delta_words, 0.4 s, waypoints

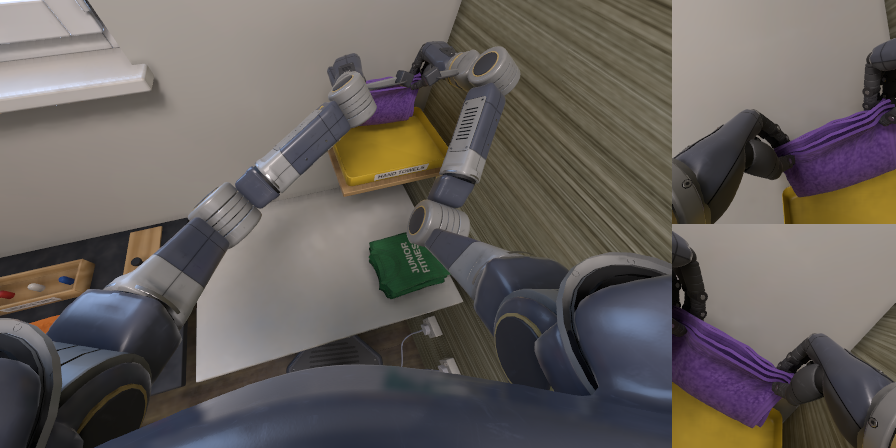R 206 365 653, -24 84 48, -22 -53 82, 6, tips 16 31 125, 22 52 126, 4 52 126, -12 47 122, -28 90 109. L 51 365 611, 15 81 57, 22 53 -82, 6, tips 16 -35 125, 21 -57 126, 4 -55 126, -13 -47 121, -28 -50 110. Base. Head -6 60. Camera 1664, 0 87 50, 100 0 0

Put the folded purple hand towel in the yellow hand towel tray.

R left 1 down 39 away 19 tipaway 1 close 6t501521493i497489496m500493497l500500500 L left 1 down 39 away 18 tipaway 1 close 5t502481493i499512495m500506497r500501500l500500500 B500500500
